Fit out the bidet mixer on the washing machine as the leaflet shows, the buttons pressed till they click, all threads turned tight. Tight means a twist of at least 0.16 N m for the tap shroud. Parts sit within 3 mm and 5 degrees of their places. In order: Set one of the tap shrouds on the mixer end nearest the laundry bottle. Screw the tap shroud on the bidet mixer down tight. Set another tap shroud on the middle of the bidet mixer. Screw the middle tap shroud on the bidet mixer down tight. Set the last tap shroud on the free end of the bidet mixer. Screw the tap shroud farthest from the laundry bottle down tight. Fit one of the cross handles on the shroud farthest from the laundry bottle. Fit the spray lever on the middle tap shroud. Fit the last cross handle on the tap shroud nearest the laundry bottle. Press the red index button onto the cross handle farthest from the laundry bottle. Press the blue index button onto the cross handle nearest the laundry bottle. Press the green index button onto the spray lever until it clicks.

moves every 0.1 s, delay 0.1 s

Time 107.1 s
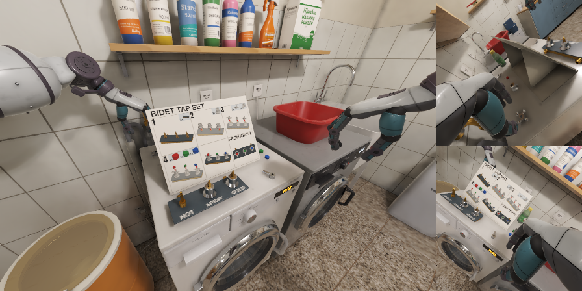C532 R593554333500600500439500580047t521524653i530591655m506592655e675542231 L422567391495599511407499464046t521475653i530409655m505409654e359521274 E492531

L547522531508519502500e532517536
L550522525507518501500e533514535
L554521518505517501500
L554518512503516500500
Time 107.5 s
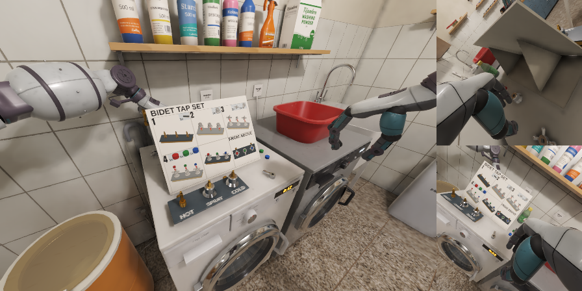C532 R593554333500600500439500580047t521524653i530591655m506592655e675542231 L443576404498598522401500490046t521475653i530409655m505409654e373527290 E492531

L551517507501514500500e532511525
L540514505501511500500
L528511503501508500500
L514512502
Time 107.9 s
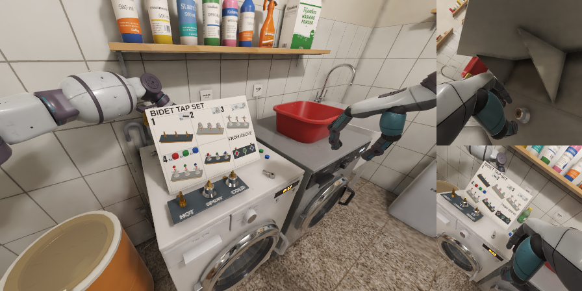C532 R593554333500600500439500580047t521524653i530591655m506592655e675542231 L463582407502597524400500509046t521475653i530409655m505409654e386531301 E492531

L505514500500501500500
L500509500
L500503500
hold
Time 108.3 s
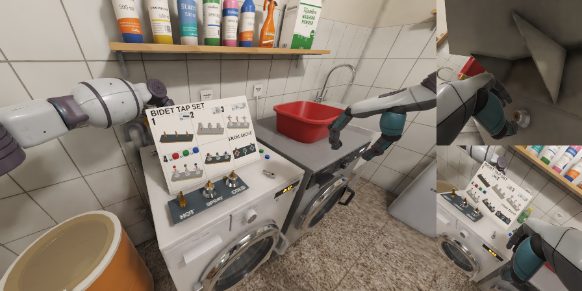C532 R593554333500600500439500580047t521524653i530591655m506592655e675542231 L465587407502597524401499512046t521475653i530409655m505409654e389534303 E492531

hold
L499508500
L497516501e499507500
L497521501500501499500e499508500
